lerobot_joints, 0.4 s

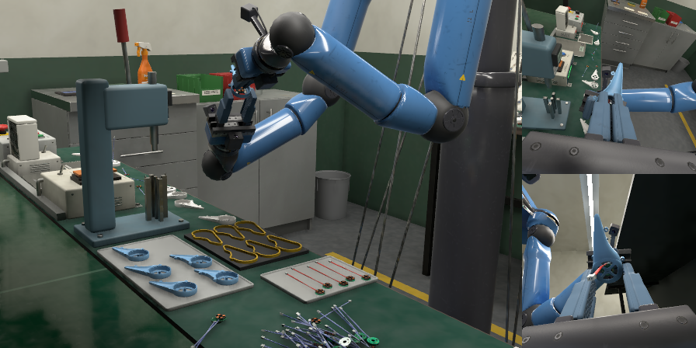R joints -9 10 55 137 -106 71, 434 -10 286, -7 65 76, 99 10 1, 39. L joints -3 0 124 63 -94 130, 434 0 321, 15 -90 -41, -98 -20 8, 6. Torso joints 718. Base. Camera 740 1178 426, -28 -93 -24, -96 28 1
{"right_j1.pos": -9.5, "right_j2.pos": 10.3, "right_j3.pos": 55.3, "right_j4.pos": 137.4, "right_j5.pos": -106.4, "right_j6.pos": 70.7, "right_grip.pos": 41, "left_j1.pos": -2.6, "left_j2.pos": -0.4, "left_j3.pos": 123.6, "left_j4.pos": 63.4, "left_j5.pos": -93.6, "left_j6.pos": 130.2, "left_grip.pos": 7, "t1.pos": 718.2, "forward.pos": 0.0, "left.pos": 0.0, "turn_left.pos": 0.0}

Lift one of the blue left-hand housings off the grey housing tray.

{"right_j1.pos": -5.7, "right_j2.pos": 9.3, "right_j3.pos": 59.3, "right_j4.pos": 127.4, "right_j5.pos": -105.0, "right_j6.pos": 72.4, "right_grip.pos": 31, "left_j1.pos": 2.4, "left_j2.pos": 1.2, "left_j3.pos": 119.9, "left_j4.pos": 61.3, "left_j5.pos": -95.2, "left_j6.pos": 127.5, "left_grip.pos": 31, "t1.pos": 718.2, "forward.pos": 0.1, "left.pos": 0.1, "turn_left.pos": 0.0}
